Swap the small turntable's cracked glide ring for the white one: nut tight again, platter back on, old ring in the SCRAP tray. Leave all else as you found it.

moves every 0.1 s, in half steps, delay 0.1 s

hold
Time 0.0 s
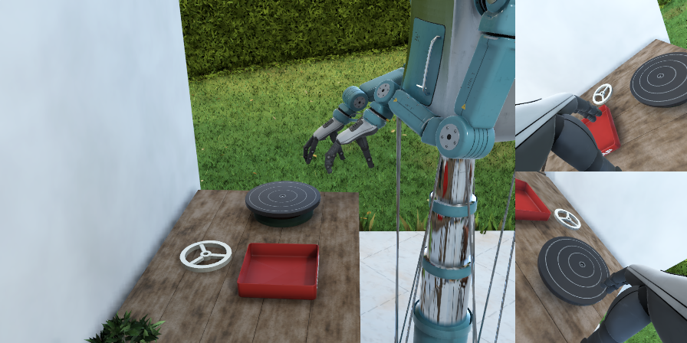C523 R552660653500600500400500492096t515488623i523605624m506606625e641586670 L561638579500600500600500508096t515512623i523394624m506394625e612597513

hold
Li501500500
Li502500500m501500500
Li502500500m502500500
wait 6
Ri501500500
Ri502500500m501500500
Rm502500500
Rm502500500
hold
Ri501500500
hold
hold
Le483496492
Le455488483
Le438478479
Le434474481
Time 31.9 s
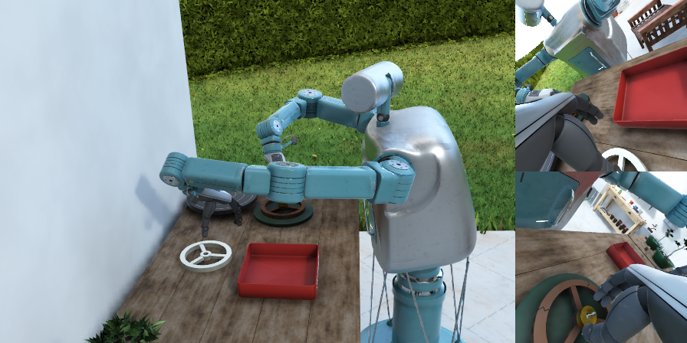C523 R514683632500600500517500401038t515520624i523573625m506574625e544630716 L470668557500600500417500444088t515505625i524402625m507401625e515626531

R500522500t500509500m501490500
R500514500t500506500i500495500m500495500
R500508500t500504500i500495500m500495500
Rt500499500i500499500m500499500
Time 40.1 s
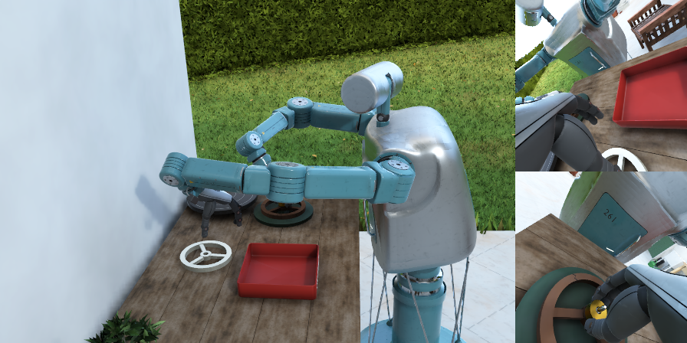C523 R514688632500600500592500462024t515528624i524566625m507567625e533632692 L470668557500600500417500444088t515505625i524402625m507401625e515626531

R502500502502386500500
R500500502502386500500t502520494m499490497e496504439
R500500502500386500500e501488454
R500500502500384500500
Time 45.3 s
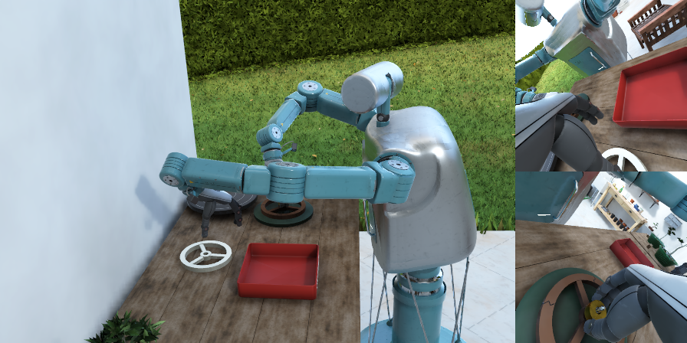C523 R514688632500600500516500401027t515526625i525567626m506568626e544622713 L470668557500600500417500444088t515505625i524402625m507401625e515626531

R500500502500492500500t502519495i498492498m500493497
R500500500500470500500t502521493i498490497m500491496
R500500500500442500500t502520494i498489497m500490497
R500500500500414500500
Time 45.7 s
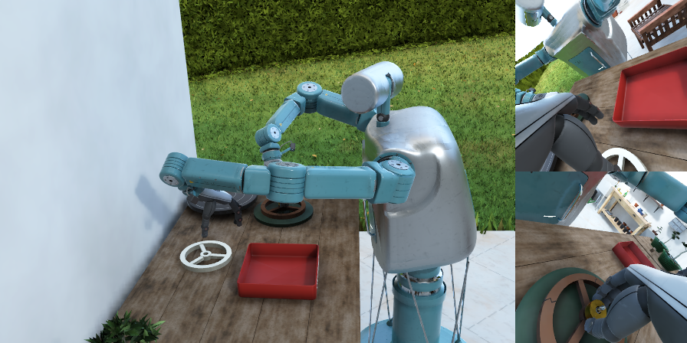C523 R514688632500600500525500403024t515528624i524567626m506567625e543623712 L470668557500600500417500444088t515505625i524402625m507401625e515626531

R500500500500394500500
R500500500500386500500
R502500500502386500500
R502500500502386500500
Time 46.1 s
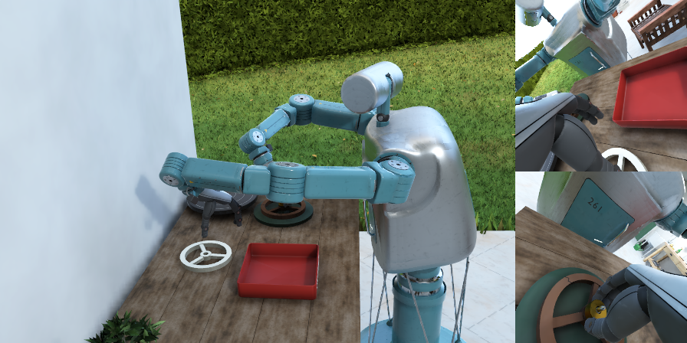C523 R514688632500600500576500435024t516528624i524567626m507567625e535631697 L470668557500600500417500444088t515505625i524402625m507401625e514626531

R502500502502384500500
R502500502502384500500
R502500502502386500500e496504439
R502500502500386500500e501488456
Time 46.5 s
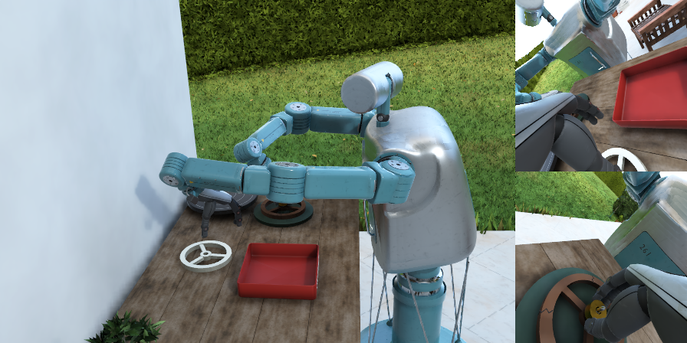C523 R514688632500600500599500513024t515528624i524567626m506566625e531632678 L470668557500600500417500444088t515505625i524402625m507401625e515626531

R500500504500386500500
R500500504502386502500e506464483
R500500504502386502500
R500500504500384500500
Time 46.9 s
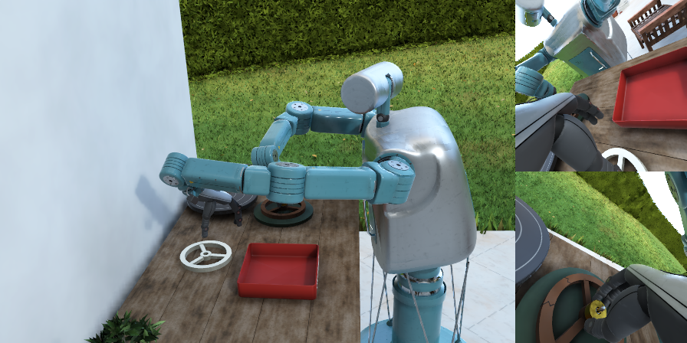C523 R514688632500600500548500588024t516528625i524566626m507566625e531628671 L470668557500600500417500444088t515505625i524402625m507401625e514626531

R498500504500384500500
R498500504500386502500t500521494i499490497
R498500504498386502500e517446546
R498500504498386500500
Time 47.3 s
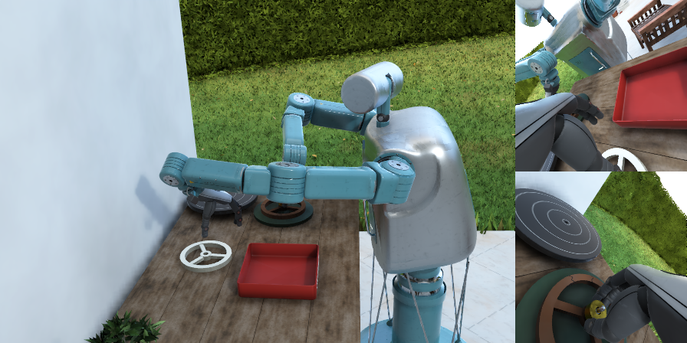C523 R514688632500600501467499594024t515527625i524566625m506566625e532622676 L470668557500600500417500444088t515505625i524402625m507401625e514626531

R498500504500386500500e522464579
R498500504500384500500
R498500502500384500500
R498500502498386500500e537504608
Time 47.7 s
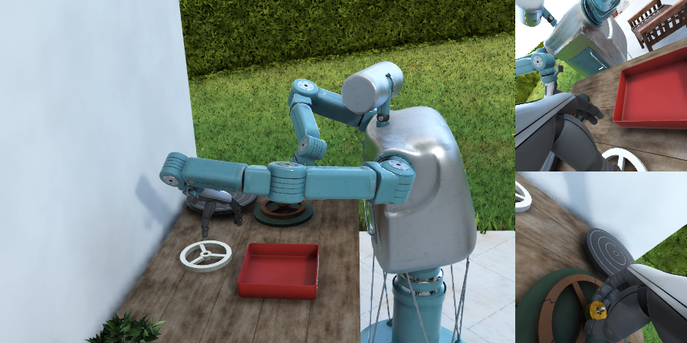C523 R514688632500600501408500539024t514527625i524565625m507566625e537614690 L470668557500600500417500444088t515505625i524402625m507401625e514626531

R500500502498392500500t501513497i499495499m500495498
R500500502498408500500t500502500i500499500m500499500
R500500502498434500500t500499500i500501500m500501500
R500500502498466500500t499499500i500501500m500502500
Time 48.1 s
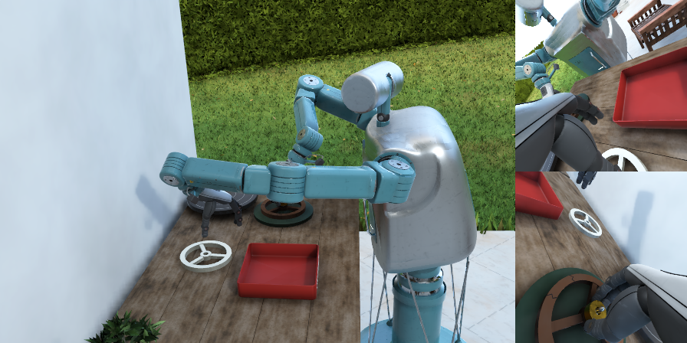C523 R514688632500600501406500465025t515526625i524566625m507566625e544616710 L470668557500600500417500444088t515505625i524402625m507401625e515626531

R500500502498494500500t499499500i500502500m500503500
R500500500498518500500t499498500i500502500m500503500
R500500500498544500500t499494499i500507500m500506500
R502500498500574498500e470488439
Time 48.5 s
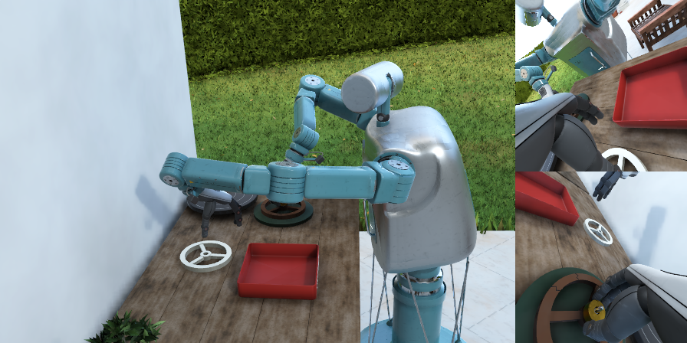C523 R514687633499600501410500456030t515524625i524568626m507569625e546616713 L470668557500600500417500444088t515505625i524402625m507401625e515626531

R502500498500598500500t500497499i499503500
R500500498500608502500t501500500e464484400
R500500500500610500500
R500500500500608500500
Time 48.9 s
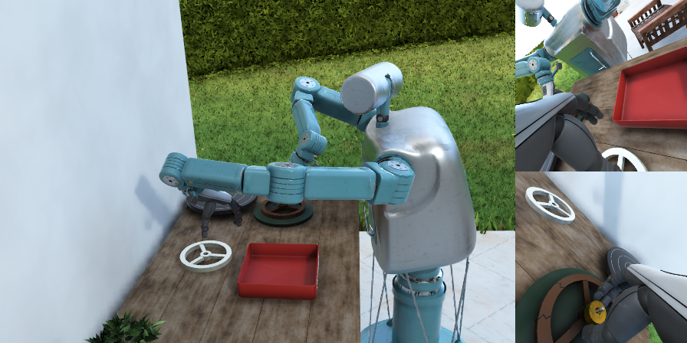C523 R514688632500600500402500519040t514519624i524573626m507573625e539614697 L470668557500600500417500444088t515505625i524402625m507401625e514626531

R500502500500608500500t500501500
R500500500502608500500e486516426
R502498498502608500500e484538442
R500500498500608500500
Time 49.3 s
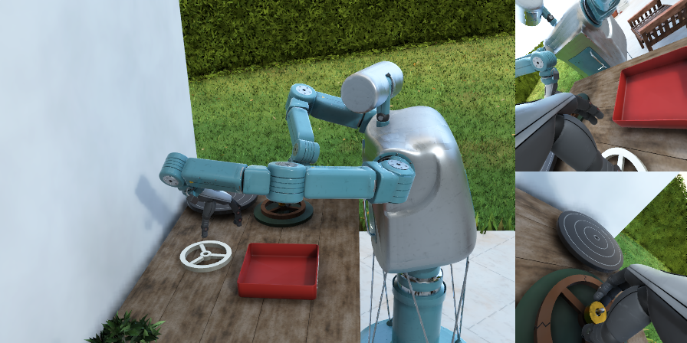C523 R514688633500600500445500583038t515520625i523573626m507574625e534617679 L470669557500600500417500444088t515505625i524402625m507401625e514626531

R500502500500608500500
R500500502502608502500
R500500500502608502500
R498502500500608500500
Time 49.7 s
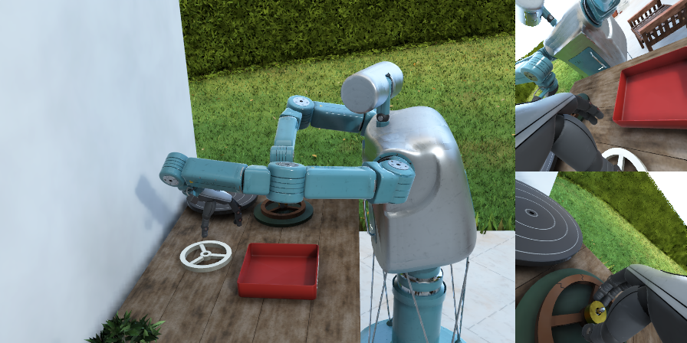C523 R514687632500600500521500598038t515520624i523573626m507574625e532625672 L470668557500600500417500444088t515505625i524402625m507401625e514626531

R498500502500608500500
R500500502500608502500
R500500500500608502500
R500500500500608500500e502500555
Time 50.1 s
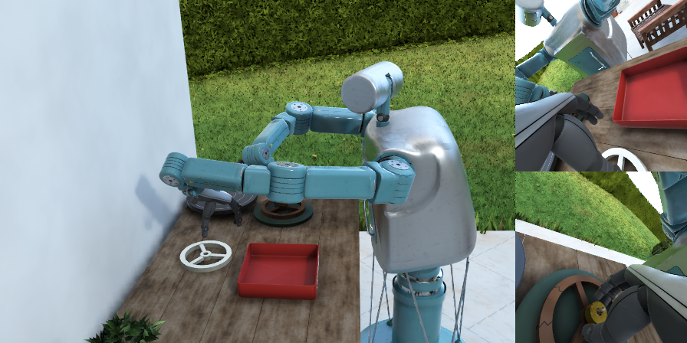C523 R514688632500600500585500553038t515520624i523573626m507574625e531630674 L470668557500600500417500444088t515505625i524402625m507401625e514626531

R500500502500608500500
R500500502500608500500
R500500500500608500500
R500500500500608500500
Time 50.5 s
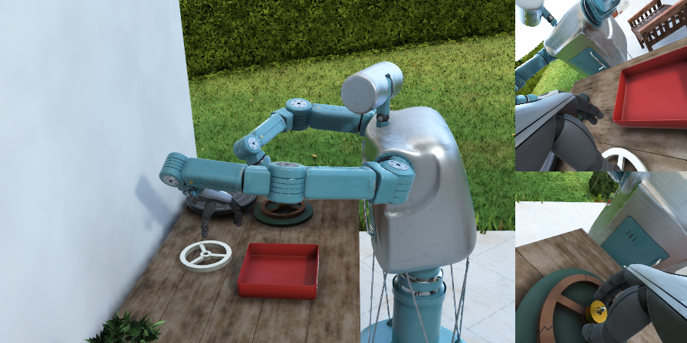C523 R514688632500600501597500477038t515520624i523573626m507574625e532630688 L470668557500600500417500444088t515505625i524402625m507401625e514626531

R500500502500608502500
R500500502498606502500
R502500500498596502500t500505500i500495500m500495500
R502500500498574500500
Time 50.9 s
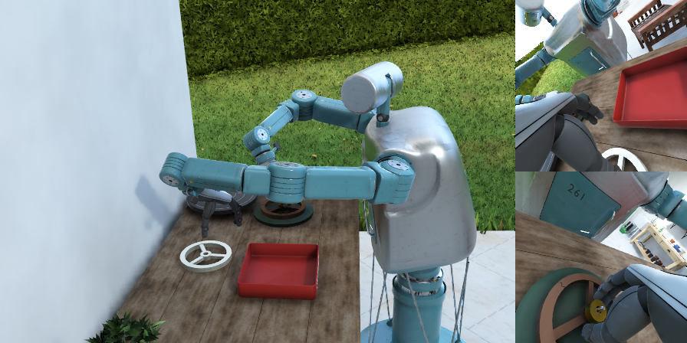C523 R514688632500600501560501420038t515520624i523573626m507574625e539627707 L470668557500600500417500444088t515505625i524402625m507401625e514626531

R502500500498546500500t500505500i500494500m500495500
R500500500500520500500t500505500i500494500m500495500
R500500500500506500500i500499500m500495500
Rt500503499i500498499m500498499
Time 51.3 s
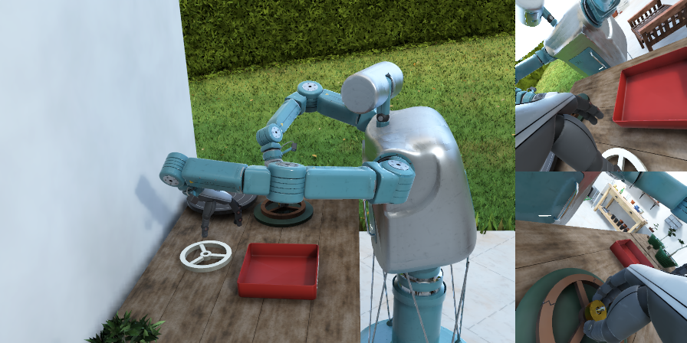C523 R514688632500600500517500401029t515525625i524568626m507569625e544622713 L470668557500600500417500444088t515505625i524402625m507401625e514626531

Rt501510497i499494498m499496498
R500500500500490500500t502517495i499490498m499493497
R500500500500470500500t502519494i499490497m499491496
R500500500500442500500t502519495i499489497m500490497
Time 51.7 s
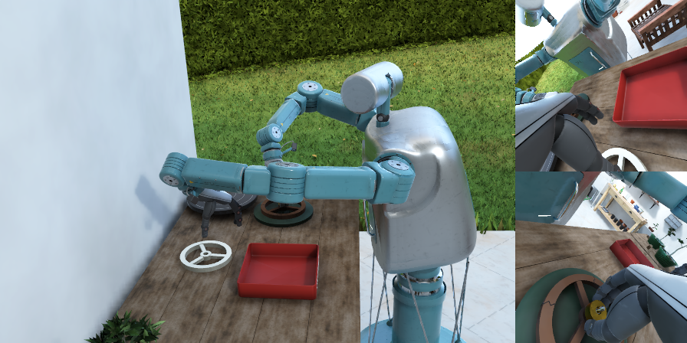C523 R514688632500600500517500401026t515527624i524567625m506567625e544622713 L470668557500600500417500444088t515505625i524402625m507401625e514626531

R500500500502414500500m500491497
R500500500502394500500
R500500500500386500500
R500500502500384500500
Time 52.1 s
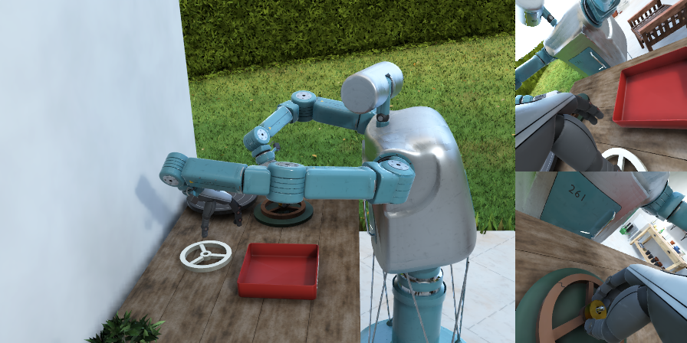C523 R514688632500600500569500427025t515527624i524567625m506566625e537629702 L470668557500600500417500444088t515505625i524402625m507401625e514626531

R502500502500386500500
R502500502502386500500
R502500502502386500500
R500500502502386500500
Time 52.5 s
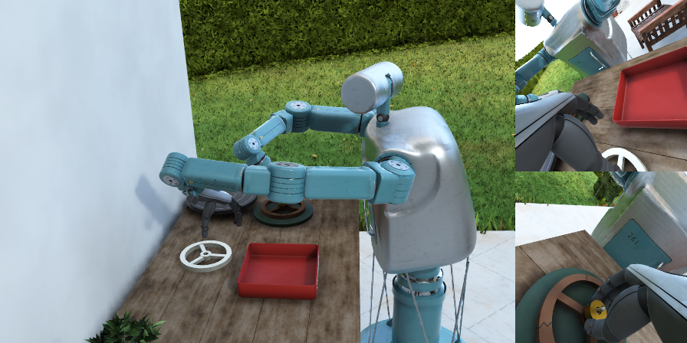C523 R514688632500600499600500492025t515527624i524567625m506566625e531632683 L470668557500600500417500444088t515505625i524402625m507401625e514626531

R500500502500386500500
R500500502500386500500e505472468
R500500502500386500500
R500500502500386500500
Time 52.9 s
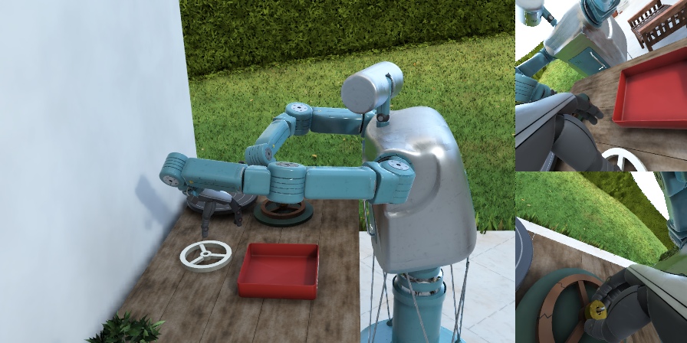C523 R514687632500600500565500576025t515527624i524566625m506566625e531629672 L470668557500600500417500444088t515505625i524402625m507401625e515626531

R500500504500386500500
R498500504500386500500
R498500502500386500500e512452535
R498500502500386500500e522430542
